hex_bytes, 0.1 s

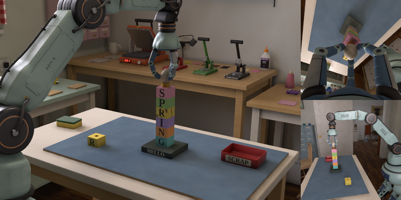R 56 295 1392, 0 100 0, -53 0 -85, 35, tips 0 -25 147, 22 13 146, -23 13 147. Base. Camera 586, 0 27 96, 100 -1 0

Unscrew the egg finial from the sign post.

800800800800800800E0B8008137F17ED7E57E681C7F37E3800800800
